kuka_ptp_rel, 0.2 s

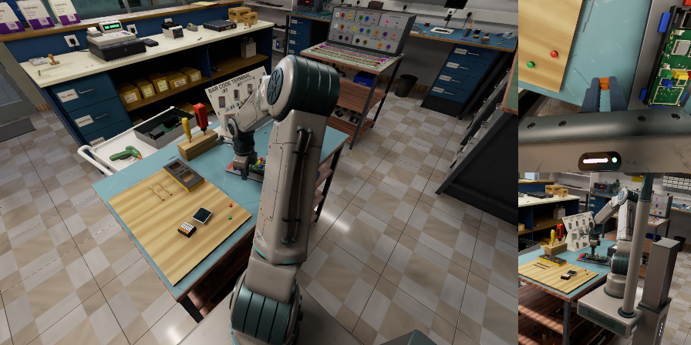R joints 63 33 35 109 -26 45 -45, 447 -281 99, 0 -1 -100, 52 -85 1, 12. Torso joints 550. Base. Camera -18 93 704, 51 -49 -70, -69 -72 0

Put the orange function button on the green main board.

PTP_REL {A1 0.15, A2 4.38, A3 -1.89, A4 -8.75, A5 0.46, A6 4.39, A7 -1.78}
GRIP(9.5)
